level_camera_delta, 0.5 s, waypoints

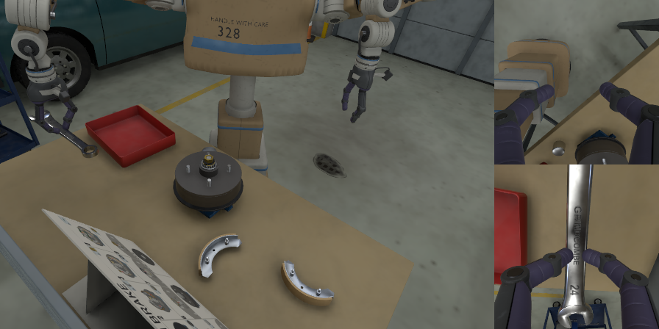R -473 538 732, 0 100 0, -60 0 -80, 9, tips 0 -12 144, 0 14 145. L 356 486 840, 0 100 0, 13 0 -99, 50, tips 0 34 145, 0 -33 146. Base. Camera 744, 5 65 76, 100 -8 0

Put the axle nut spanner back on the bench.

R500499500500500500491t500527484i500460473 L500500501500500500500t500501500i500500500 B528504438
